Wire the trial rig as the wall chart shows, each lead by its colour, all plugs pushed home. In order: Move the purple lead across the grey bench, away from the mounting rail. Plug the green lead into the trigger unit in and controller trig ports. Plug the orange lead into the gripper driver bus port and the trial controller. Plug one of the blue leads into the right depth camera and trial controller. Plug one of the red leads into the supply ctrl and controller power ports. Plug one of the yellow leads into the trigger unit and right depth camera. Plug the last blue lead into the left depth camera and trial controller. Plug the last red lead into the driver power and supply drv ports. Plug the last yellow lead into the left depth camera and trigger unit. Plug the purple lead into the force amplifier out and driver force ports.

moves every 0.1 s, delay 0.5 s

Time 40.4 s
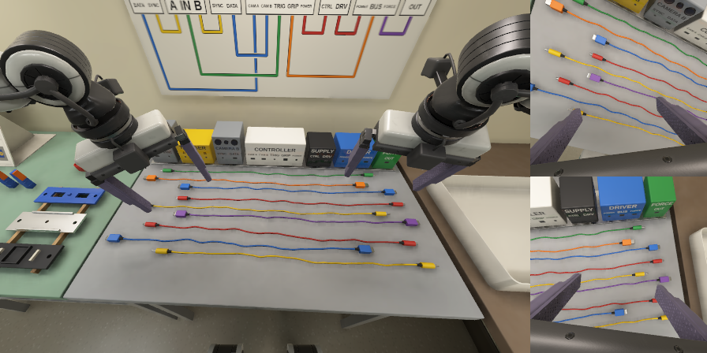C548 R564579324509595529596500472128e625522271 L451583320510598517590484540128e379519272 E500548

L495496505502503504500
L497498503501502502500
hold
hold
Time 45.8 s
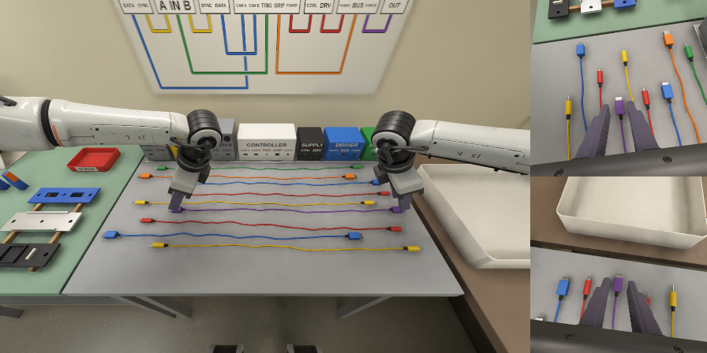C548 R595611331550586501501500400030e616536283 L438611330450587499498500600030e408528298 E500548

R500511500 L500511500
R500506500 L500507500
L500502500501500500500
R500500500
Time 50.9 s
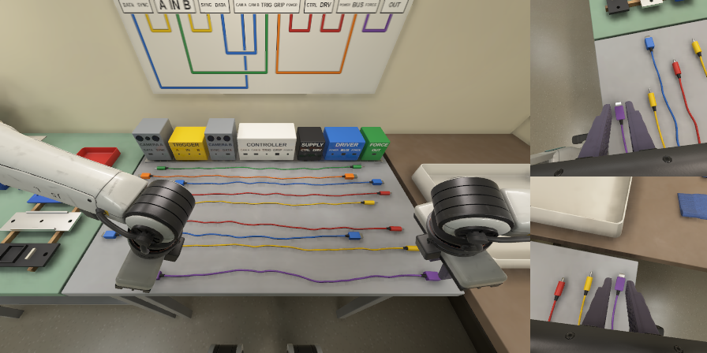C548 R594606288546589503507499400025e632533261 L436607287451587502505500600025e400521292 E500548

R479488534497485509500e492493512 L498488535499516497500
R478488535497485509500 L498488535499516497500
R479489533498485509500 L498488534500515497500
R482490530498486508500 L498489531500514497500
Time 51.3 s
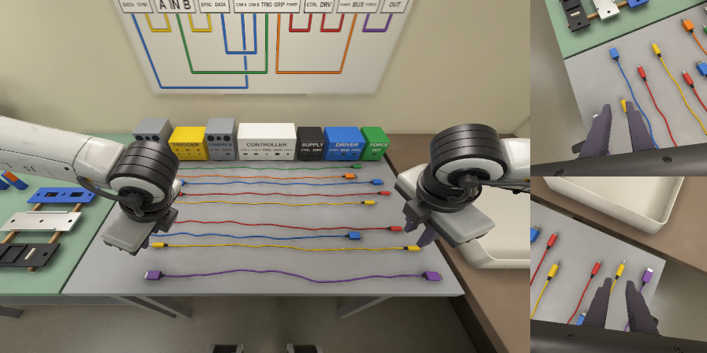C548 R583600305531595507533496406025e629529267 L435600304458590512531502595025e393515286 E500548

R486493522498490506500 L499492523500511498500
R491495515499493504500 L499495515500507499500
R495497509500496502500 L500497509500504499500
R497498505500498501500 L500498505500503500500
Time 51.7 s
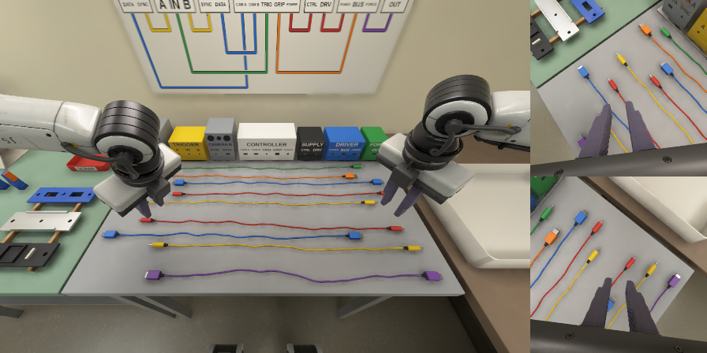C548 R573594320516598508554498416025e624526273 L434595319466592520553501585025e389513281 E500548

hold
hold
L500500500
hold
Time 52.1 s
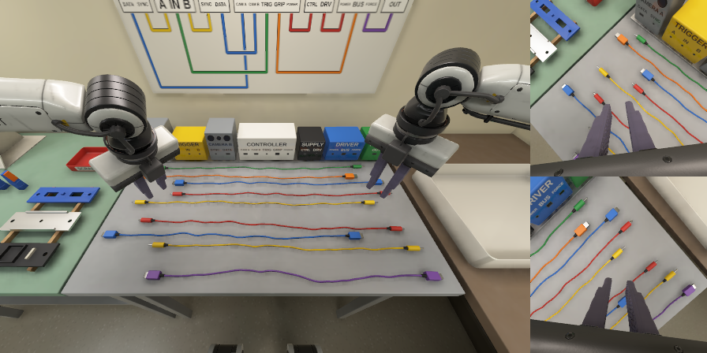C548 R569592327509599507564499423025e622526276 L433592327471593523563500578025e387513279 E500548

B501500500
B510500500
B523500500
B532500500
B531500500
R500500500 B518500500
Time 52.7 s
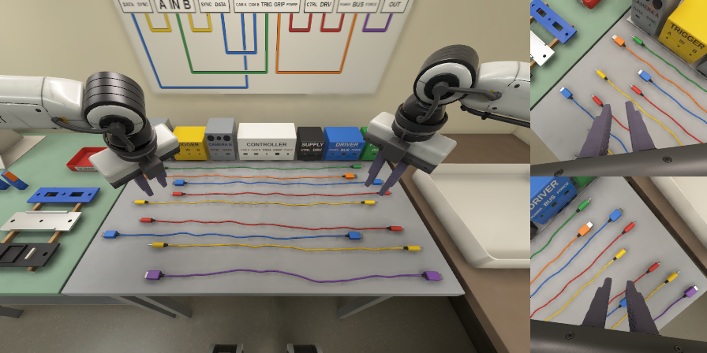C548 R568591328508599507565500424025e621526277 L433592328471593524564500577025e387513279 E500548

hold
hold
hold
hold
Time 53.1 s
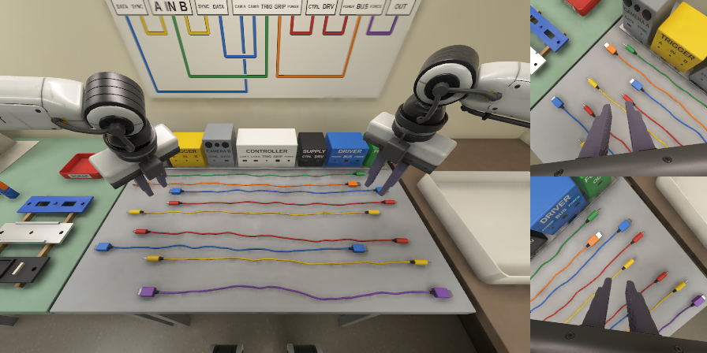C548 R568592328508599507565500424025e621525274 L433592327471593524564500577025e387513277 E500548

hold
hold
R502501506501503498496 L496501505500497500500
R504503513501507496500 L492503512500494500500
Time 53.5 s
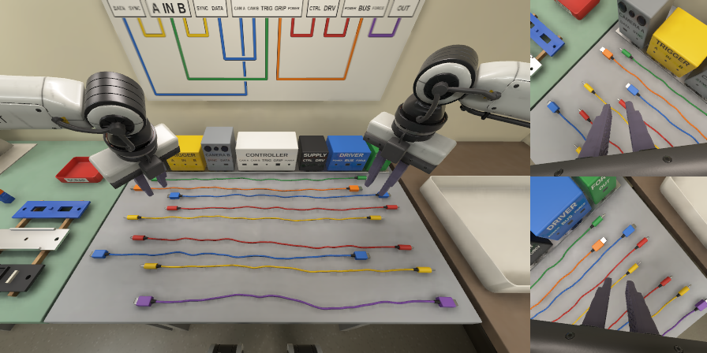C548 R568591328508599507565500424025e621526277 L433592328471593524564500577025e387513280 E500548

R506505519502510494500 L488505519500490500500
R509506524503513492500 L484506524500487500500
R510507527503515491500 L482507526500485500500
R510509528504515491500 L481508527500484500500
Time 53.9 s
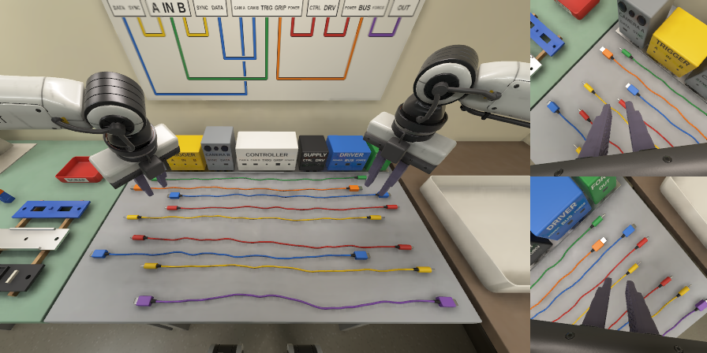C548 R568592329509599507564500423025e621526277 L433592328471593524564500577025e387513279 E500548

R510511528504515491500 L481510528501484500500
R509513527504515491500 L482513527501485500500
R508516525504515491500 L483517526501485500500
R508517524504515491500 L484519525501484500500
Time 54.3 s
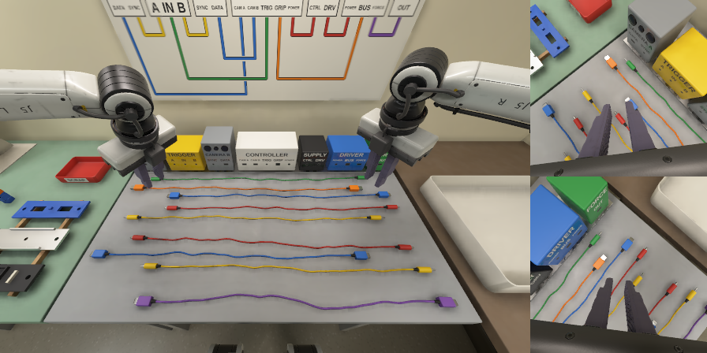C548 R571594338520598507550496413021e616525283 L427594337467593518549501587025e389515282 E500548

R508520521504515491500 L485521523501485500500
R507520519504514492500 L487521520501486500500
R505517515503510493500 L491517514501489500500
R503512510503507495500 L495512509501493501500
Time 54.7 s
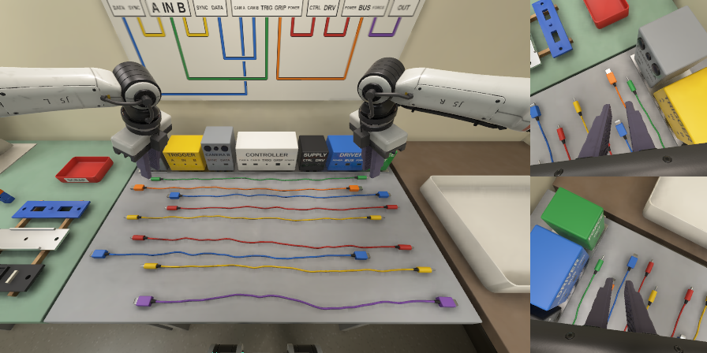C548 R575599350535594506528496404021e606527291 L419599348464593509527501596025e394519287 E500548

L498506505501497501500
R501502501
R500500500500500500500
hold
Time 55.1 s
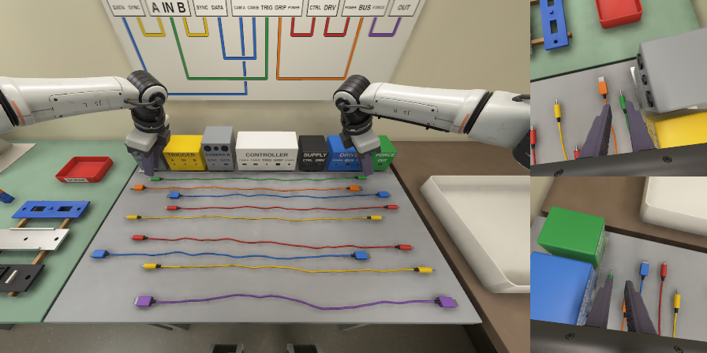C548 R579608359548588500504498400021e590533300 L412609358463593500503501600025e402526294 E500548

L499500500
R500502500 L499501500
R502507502 L498506500
R504513503 L496513499500499499500
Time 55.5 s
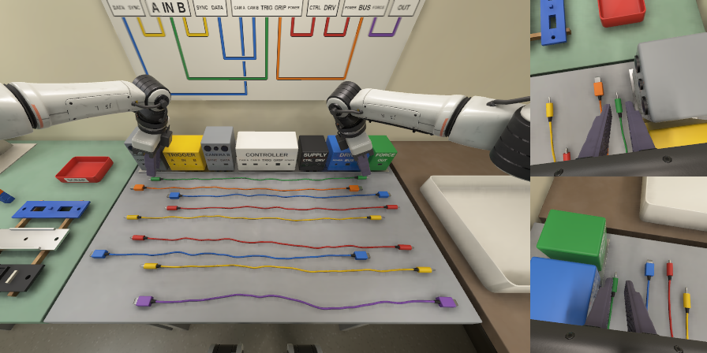C548 R579610361550587500500500400021e588534301 L412610359462593500500500600025e404528295 E500548

R504517504500499500500 L495518499
R503518503 L496518500500499500500
R502516502 L498515500
R501512501 L499511500
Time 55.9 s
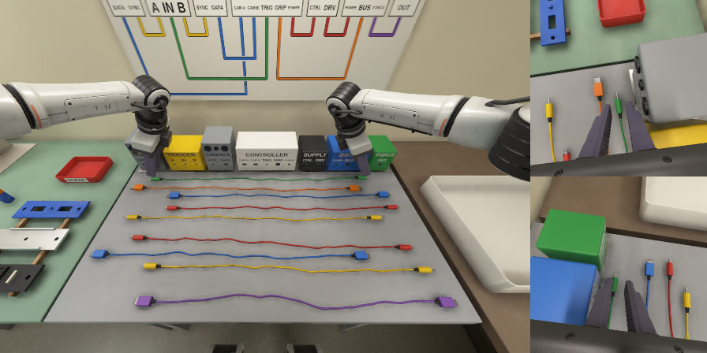C548 R579610361550587500500500400021e588535301 L411611359462593500500500600025e404528295 E500548

L500506500
R500501500
hold
R500500500500500501479 L500500500500500500475
